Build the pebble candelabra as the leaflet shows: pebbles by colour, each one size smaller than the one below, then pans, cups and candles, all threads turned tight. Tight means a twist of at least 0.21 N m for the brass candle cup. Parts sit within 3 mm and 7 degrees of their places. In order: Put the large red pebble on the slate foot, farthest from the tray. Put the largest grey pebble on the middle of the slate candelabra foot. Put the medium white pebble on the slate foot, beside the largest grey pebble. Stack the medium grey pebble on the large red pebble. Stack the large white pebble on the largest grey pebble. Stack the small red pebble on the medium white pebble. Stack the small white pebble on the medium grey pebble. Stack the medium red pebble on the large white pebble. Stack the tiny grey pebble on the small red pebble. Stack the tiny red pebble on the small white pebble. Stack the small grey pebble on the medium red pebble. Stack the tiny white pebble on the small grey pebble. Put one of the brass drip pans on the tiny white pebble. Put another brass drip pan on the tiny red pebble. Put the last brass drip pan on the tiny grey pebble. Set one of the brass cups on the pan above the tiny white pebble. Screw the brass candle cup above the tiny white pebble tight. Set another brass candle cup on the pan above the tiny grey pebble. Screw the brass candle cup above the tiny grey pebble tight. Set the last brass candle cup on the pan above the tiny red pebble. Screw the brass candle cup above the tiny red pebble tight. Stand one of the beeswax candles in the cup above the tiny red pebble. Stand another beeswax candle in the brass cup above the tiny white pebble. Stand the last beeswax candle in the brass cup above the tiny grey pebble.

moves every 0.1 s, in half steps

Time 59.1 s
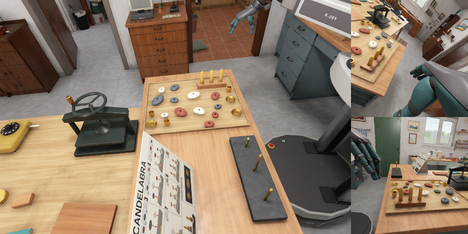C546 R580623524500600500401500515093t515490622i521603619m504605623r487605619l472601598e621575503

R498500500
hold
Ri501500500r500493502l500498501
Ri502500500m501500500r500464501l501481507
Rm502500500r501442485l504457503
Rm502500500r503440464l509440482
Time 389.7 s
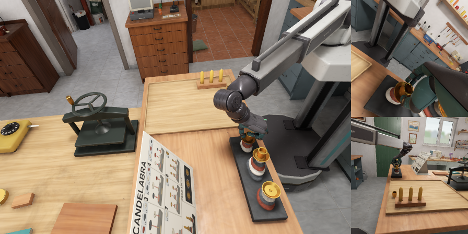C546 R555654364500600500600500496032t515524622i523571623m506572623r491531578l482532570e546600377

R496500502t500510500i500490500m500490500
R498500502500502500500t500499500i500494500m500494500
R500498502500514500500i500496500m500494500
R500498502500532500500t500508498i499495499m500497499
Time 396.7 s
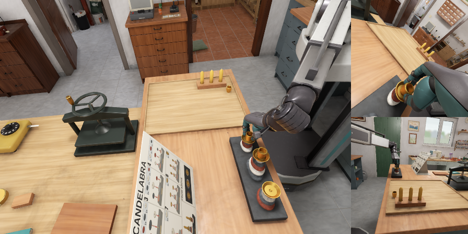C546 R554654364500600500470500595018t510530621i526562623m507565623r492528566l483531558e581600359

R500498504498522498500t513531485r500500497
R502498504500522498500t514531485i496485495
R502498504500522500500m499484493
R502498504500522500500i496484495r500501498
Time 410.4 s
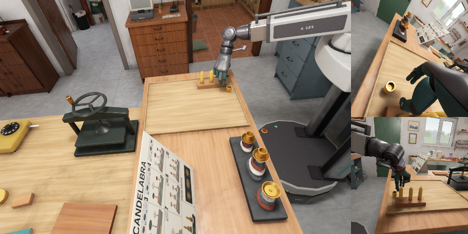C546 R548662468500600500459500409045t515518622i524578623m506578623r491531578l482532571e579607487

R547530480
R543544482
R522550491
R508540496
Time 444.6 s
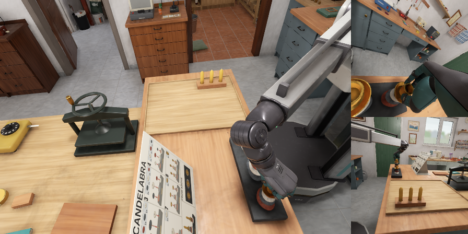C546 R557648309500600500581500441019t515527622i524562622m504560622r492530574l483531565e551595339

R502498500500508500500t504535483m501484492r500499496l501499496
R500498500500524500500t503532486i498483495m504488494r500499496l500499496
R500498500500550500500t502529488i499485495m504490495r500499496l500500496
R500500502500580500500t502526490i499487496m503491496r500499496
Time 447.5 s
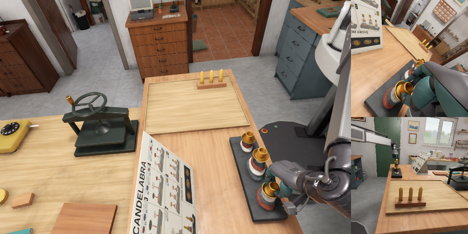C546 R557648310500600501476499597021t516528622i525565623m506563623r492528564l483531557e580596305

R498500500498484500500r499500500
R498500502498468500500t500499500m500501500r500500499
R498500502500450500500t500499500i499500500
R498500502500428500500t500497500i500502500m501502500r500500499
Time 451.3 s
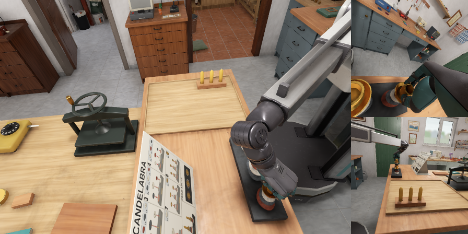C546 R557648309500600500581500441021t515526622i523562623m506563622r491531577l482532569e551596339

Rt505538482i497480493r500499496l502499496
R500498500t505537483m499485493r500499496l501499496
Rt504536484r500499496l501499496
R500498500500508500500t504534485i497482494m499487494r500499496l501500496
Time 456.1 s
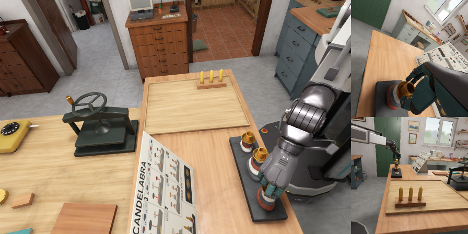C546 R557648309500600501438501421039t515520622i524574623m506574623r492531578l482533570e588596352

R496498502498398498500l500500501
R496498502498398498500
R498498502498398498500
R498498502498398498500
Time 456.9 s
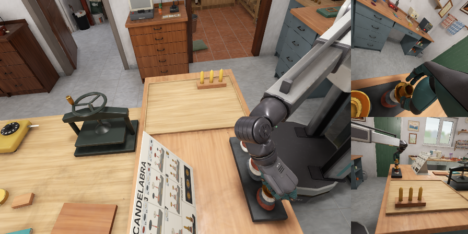C546 R557648309499600500574500433039t515520622i524574623m506574623r492532578l482532570e554596343

R498498504500464498500
hold
hold
hold
Rt500503500i500497500m500497500
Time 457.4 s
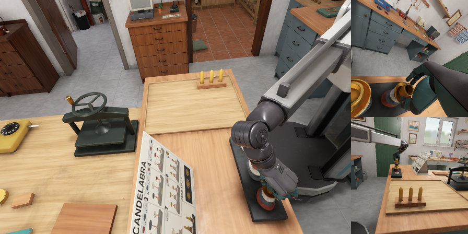C546 R557648309500600500580500440039t515520622i524574623m506574623r492532578l482532570e551596340

R496498500t500507500i500494500m500494500
Rt500510500i500491500m500491500
R498498502500502500500i500490500m500490500
R500500502500514500500t500504499i499500500m501500500
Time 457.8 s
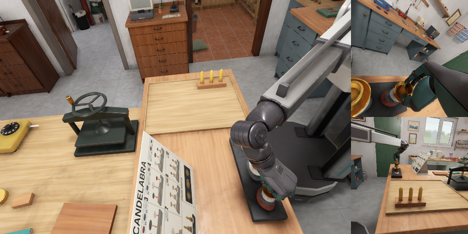C546 R557648309500600500579500439024t515526623i524565623m506564623r492532578l482532570e551596340

R500500502500532498500t501515495i499497499m500498498r500499497l501499498
R500500502500560498500t503529487i498489496m500491495r500499496l501499496
R500498502500586500500t505537481i498484494m499485492r500499496l502499496
R502498502498596502500t506535482m499488494r500499496l502500496
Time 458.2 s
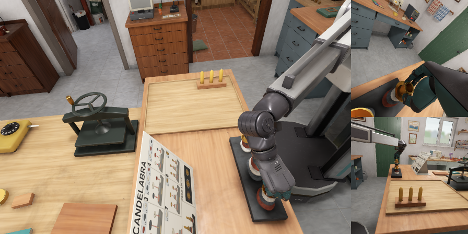C546 R556648309500600501542501409020t513529621i524565622m506563621r492530575l483531566e558596348

R502498502498598502500t508537482i497481494m499485494r500499496l502500496
R502496502498598500500r500499496l501499496
R502496500498598500500r500499496l500499496
R502498500500598502500r500499496l500499496
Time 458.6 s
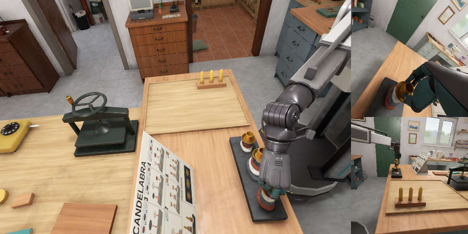C546 R556648309501600501472501404019t512529621i523564622m505563621r492529570l483530561e575596355

R502498502500600502500r500499496
R502498502500598502500m500484493r500499496l501500498
R502498500500598502500r500500496
R502498500500598502500
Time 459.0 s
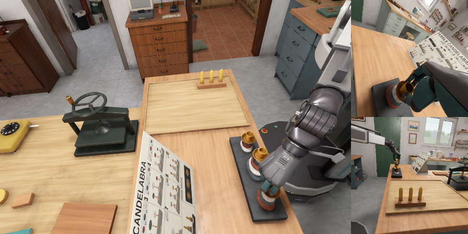C546 R556648310501600500416501446019t512530621i523565623m505563622r492528566l484530558e591595349

R502498500500598502500r500500497l500501499
R500498500500598502500
R500498500500600502500
R500498500502600500500
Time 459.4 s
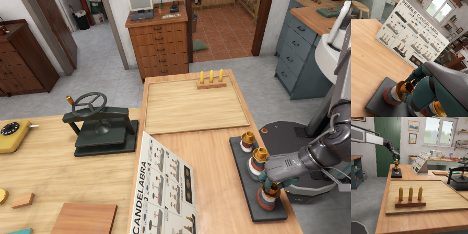C546 R557648310500600499401500515019t513530621i523566623m505564622r492528565l483531556e598596333

R500498500502598500500
R500498500502586500500
R500498500502572500500
R500498500500560498500t508534482i497479493m500483491r499501498
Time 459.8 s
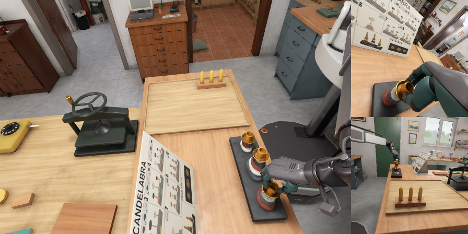C546 R557648309499600500426500568019t513530621i524566623m505564622r492528565l483531556e594596317

R500498502500552498500
R500498502500546498500
R500496502502542500500
R498496502502538500500
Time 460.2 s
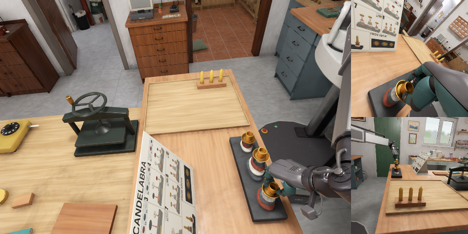C546 R557648309499600500452500588018t513531621i524566623m503562621r492529564l483531556e587596309

R498498502500538498500
R498496502500538498500
R498496502500536500500i496477493m502485493
R498496502500522500500
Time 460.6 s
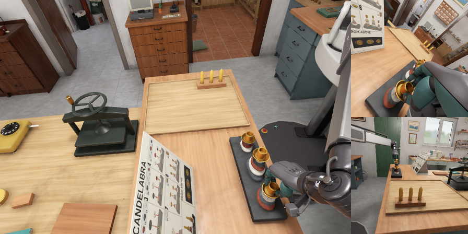C546 R557648309499600500476499597018t512531621i523566623m505562621r492529564l483531556e581596305

hold
R498498502
Rt509533484i498478493m500485493
Rt507525489i499483495m500489495r500500499
Rt502509498i500494499m500496499
R496498502498496500500t499500500i499500500m499500500r499500500l499500500
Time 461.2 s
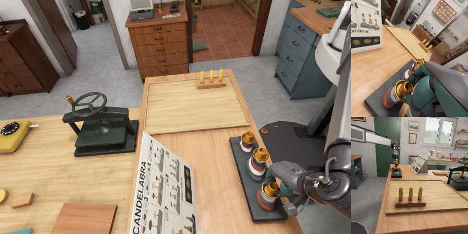C546 R557648309500600501477499597020t513530621i523566623m506563621r492529564l483531556e581596304

R496498502498492500500t500500499i499501500m500501500r499500500l499500500
R498498502500486500500t500500499i499501500r500500499l501500500
R498498502500468500500m500501500r501500500l501500500
R498500502500450500500t501498500i499503500m500502500
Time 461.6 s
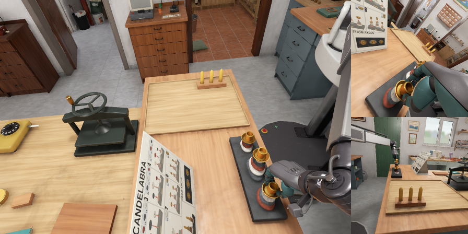C546 R557648309500600500464500593024t512528621i522569623m505566622r492529564l483531556e583596306

R498500502500438500500t502493500i500506500m500507500r500500503l500500502
R498498502500430500500t502490500i501508499m501512500l500500508
R500498502500432500500t502494501i501504500m501509501r499501509l500499509
R500498504500442500500t501498501i501500500m501504501l500500506
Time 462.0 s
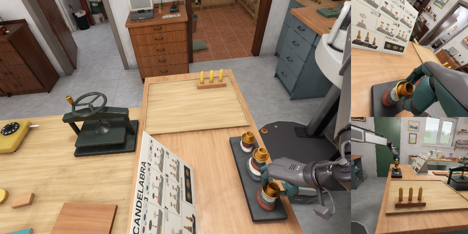C546 R557648309500600501425500567041t514520621i523576623m506576622r492529569l482530562e592596315

R500498502498466500500t501501501m500499501
R500498502498488502500m500497500r500501503l500501502
Rr500501503l500501502
R498500502t500501500m500499500r500501504l500502506
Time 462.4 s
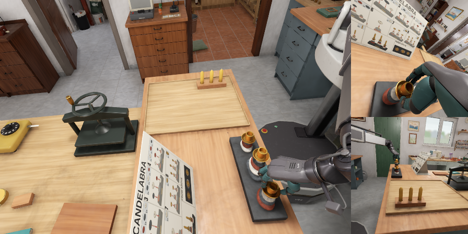C546 R557648309500600500416500554039t515520622i523574623m506574623r492530575l482531566e595596319

Rt500502500i500497500m500498500
Rt500506500i500493500m500495500
R496500500t500509500i500490500m500492500
Rt500510500i500493500m500490500l500500501
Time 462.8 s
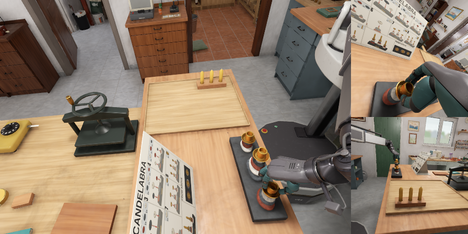C546 R557648309500600500416500555028t515526622i523568623m506569623r492531579l482533570e595596319

Rt500505500i500493499m500495500
R500498502500508500500t501506498m500497499r500500499
R500500502500516498500t502521491i499487497m500490495r500499497l501499497
R500500502500520498500t504534483i497480495m499483492r500499496
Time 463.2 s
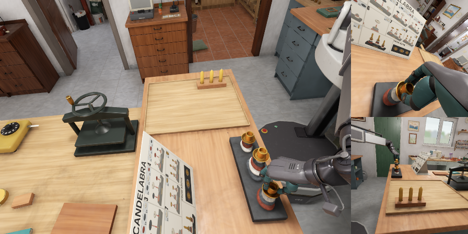C546 R556648309500600500419500559021t515529622i524565623m506566623r492531578l482532570e594596317

R500498502500520500500t504529487i497483495m499485493r500499496l502499496
R500498502500522500500t504526489i497484496m499486495r500499496l502499496
R500498504500522500500t506529486i497483495m499485493r500499496l501499496
R502498504500522500500t507533483i497482494m499483492r500499496l501499496
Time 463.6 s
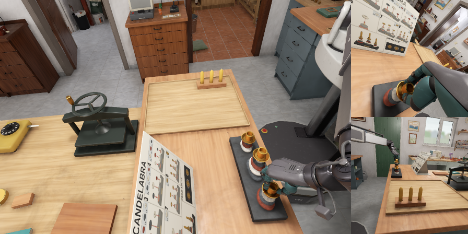C546 R556648309500600500428500569020t513530622i524563623m506566623r492530574l484531565e592596314

R502498504500522498500t509535482i496480494m500481492r500499496l501499496
R502498504500520498500t509534482m500481491r500499496
R500498504500522500500i495479493r500499496l500500498
R502498504500522500500t509532484i496481494m498482492r500499496
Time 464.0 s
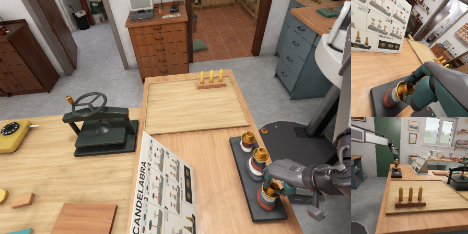C546 R556648309499600500441500581019t512531621i525563623m507566623r492528569l484530560e589596311

R502498504500522498500t510530486i496483495m499484493r500500496l500501499
R502498504500522498500t510528487l500501499
R502498504500522500500i496484495m500485494r500500497l500501499
R502498504500522500500t509527488r500500497l500501499
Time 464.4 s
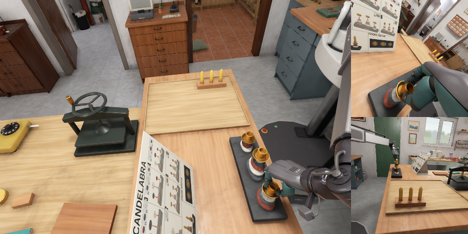C546 R556648309499600500454499589020t513530622i525564623m507566623r492528566l483531558e586596308

R502498504500522498500t509527488
R502498504500522498500t510528487i496483495r500501498
R502498504500524498500
R502498504498524500500
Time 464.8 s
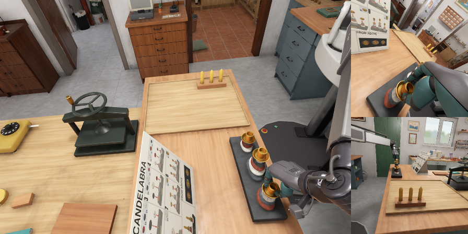C546 R556648309500600500468500595020t513530621i525564623m507566623r492529565l483531556e582596305

R502498504500522500500t510529486i495482494m498484493r500500498
hold
R504498504500506498500
R504498504t511530485i497481494
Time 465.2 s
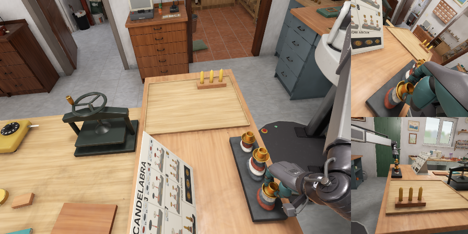C546 R556648309499600500476500597020t513530622i524564623m506566623r492529564l483531556e580596304

Rt511532484i497480494m500483493
Rt509525489i497485496m500487495
R504498504500500500500t503509498i498495499m500496499r500500499
R502498504500498500500t499500500i499500500m499500500r500500501
R502498504500494498500t500499500i499501500m499501500r499500500
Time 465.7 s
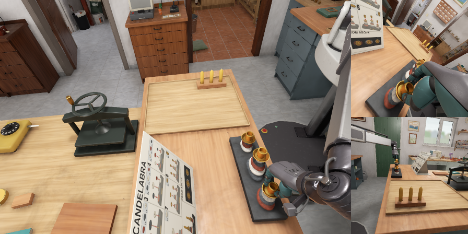C546 R556648309499600500475499597022t513529622i525565623m506566623r493528564l483531556e581596305

R502498502500486498500r500500499
R502500502500470500500t500500499i499500499m500501499r500500499
R500500504498452500500t500498499i499501499m500503499
R498500504498440500500t500492499i499505499m500507500r500500503l500499504
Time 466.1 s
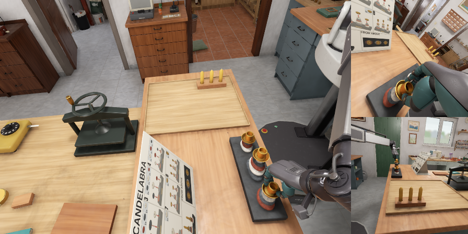C546 R557648309500600500460500592025t514528622i524568623m505568622r492528564l483531557e585596308

R498498502500436500500t501492501i500508500m501508501r500499505l500500504
R498498502500436500500t501495501i500506501r499501508l499501507
R498498502500444502500i500502500m501501500l500500505
R500498504500466502500i500499500m500499500r499503507l500501509
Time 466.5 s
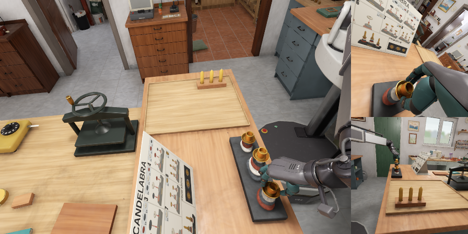C546 R557648309500600501422500562040t514520622i523575623m506575623r492529572l482531563e593596317

Rt501501500r500501503l500500506
R498500502r500501503
Rr500501502l500501502
Rt500502500i500499500m500498500l500501502
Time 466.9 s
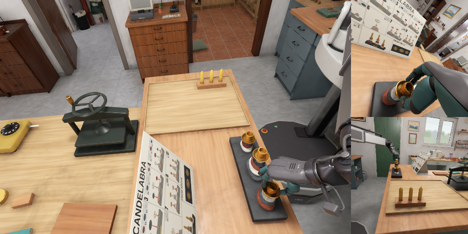C546 R557648309500600501418500558038t515521622i523574623m506574623r492531578l482532569e594596318

Rt500505500i500495500m500495500l500501502
R498498502498498500500t500508500i500492500m500492500
Rt500510500i500490500m500490500
Rt500503500i500495500m500497500
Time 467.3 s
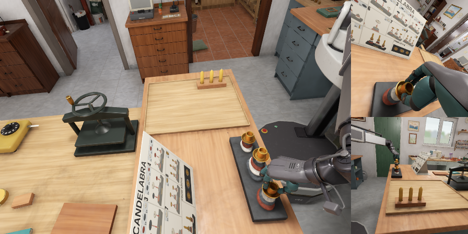C546 R557648309500600500418500557023t515528622i524567623m506566623r491532579l482532570e594596319

Rt501510497i499495499m500495498r500499498l501500499
Rt503525489i498488496m499488494r500499496l501499497
Rt505537480i497480493m499481491l501499496
Rt505535481r500499496l502499496
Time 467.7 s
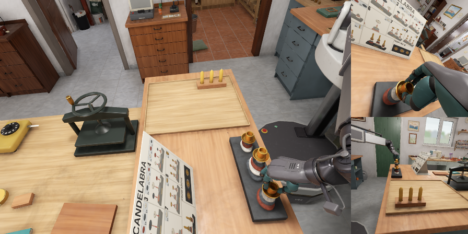C546 R557648309500600500418500557019t515531621i523566623m505565622r492531575l483531567e595596318

Rt505535481i497478493m500481491r500499496l502500496
R498498502500502500500r500499496l501500496
R498498502500510500500r500499496l501499496
R498498502500516500500r500499496l500499496
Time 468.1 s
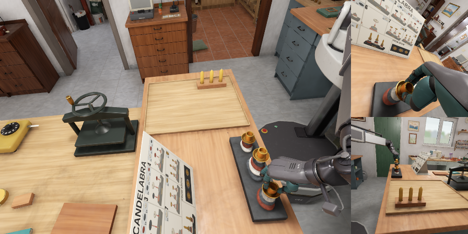C546 R557648309500600500420500561020t515531621i523566623m507565622r492529571l484530561e594596318

R498498502500518498500r500499496l500500497
R500498502500520498500i497479494r500499496l500500498
R500498502500520500500i497480494r500499496l500501498
R500500504500520500500
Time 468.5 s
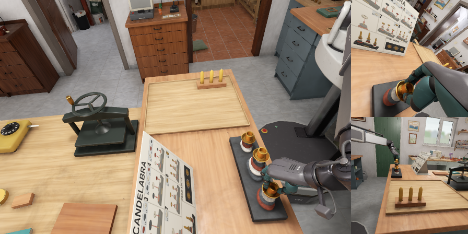C546 R557648309500600500430500571019t512531621i524565623m507566622r492528567l483531558e592596314

R500500504500522500500t509534482i497481494r500500497
R500498504500522498500t509533483r500500497
R502498504500520498500
R502500504500520500500t511532484i497483495m498481492r500501498
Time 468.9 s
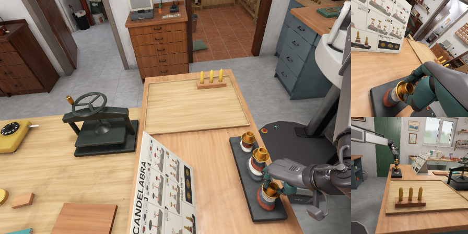C546 R556648309500600500440500580019t510531621i525564623m508566623r492528565l483531557e589596311

R502500504500522500500r500501498
R502498504500522498500t513532485
R502498504500522498500t514531485m497480491
R502500504500522498500
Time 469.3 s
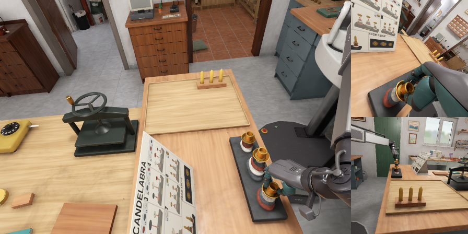C546 R557648309500600500453500588018t510531621i526564623m506565622r492529564l483531557e587596308

R500500504500522500500t516530486i495484495m498481492
R498498502500522500500m499486494
R498498500498522498500t516529486
R498500502498520498500m499487494
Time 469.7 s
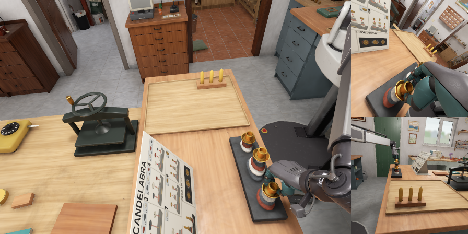C546 R557648309500600500467500594017t510532621i525566623m505563622r492529564l483531557e583596306

R498500502500520500500i496482494
R496498502500520500500t517528486i495481494m501490495
R494498500500514500500i495479494m501492497
hold
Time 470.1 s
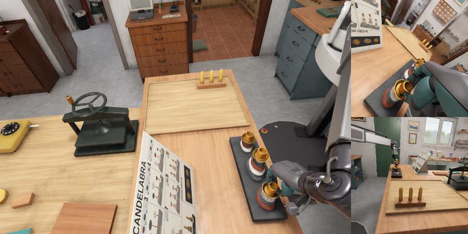C546 R558648309500600501477499597016t511533621i523567623m506560621r492529564l483531557e581596305

Rt517529485i497478493m500492496
hold
Rt513522491i498483496m500494498
Rt505508498i499494499m500498500r500500499
R492496502t500499500i500501500m500501500r500500499
R492496502r499500500
R494492502t502500500i499501500m500501500r499500500
